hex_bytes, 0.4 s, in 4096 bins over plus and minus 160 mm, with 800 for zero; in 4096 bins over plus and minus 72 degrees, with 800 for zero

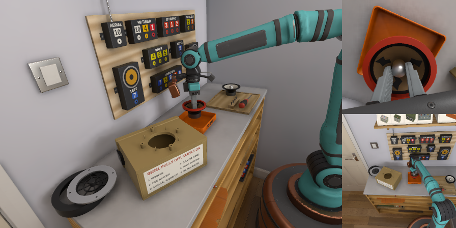R 74 377 800, 0 100 0, 1 0 -100, 23. Camera 1301, -5 46 89, 99 10 0

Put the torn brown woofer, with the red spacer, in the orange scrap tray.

7FE7F3964800800800D35
